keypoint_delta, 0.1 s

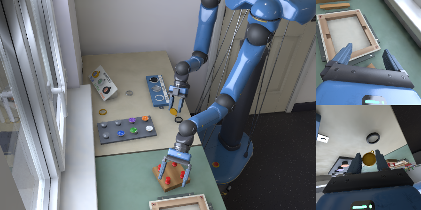R 141 1173 1323, -15 81 -56, 90 -12 -42, 41. L 106 1119 824, -28 60 -75, -94 0 34, 90. Base. Camera 1238, 3 65 76, 100 -4 0

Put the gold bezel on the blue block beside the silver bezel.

R495501517494486484493505507 L500500500 B500500500
